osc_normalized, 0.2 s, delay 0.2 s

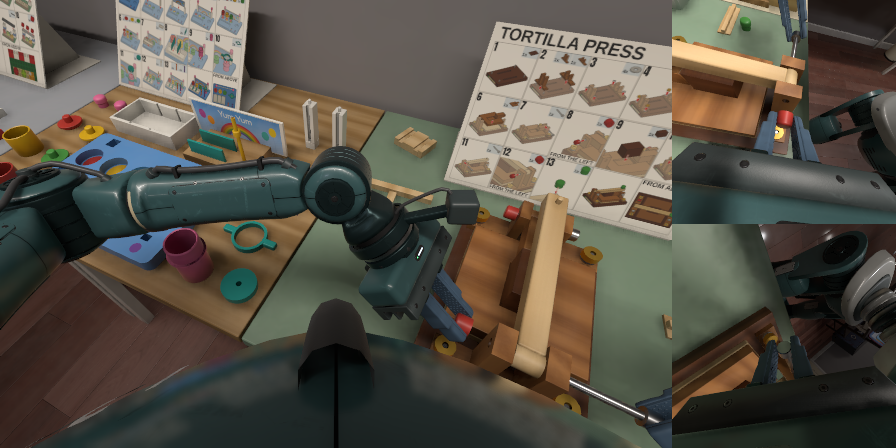R 159 -321 123, -15 62 -77, -76 42 49, 19. L 258 -137 138, -37 -65 -67, -87 49 1, 21. Base. Head 0 51. Camera 105 0 499, 63 0 -78, 0 -100 0

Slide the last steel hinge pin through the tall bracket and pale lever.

[0.025, 0.045, 0.000, 0.000, 0.000, 0.000, 0.99, 0.000, 0.000, 0.000, 0.000, 0.000, 0.000, 0.99, 0.000, 0.000, 0.000, 0.000, 0.000]
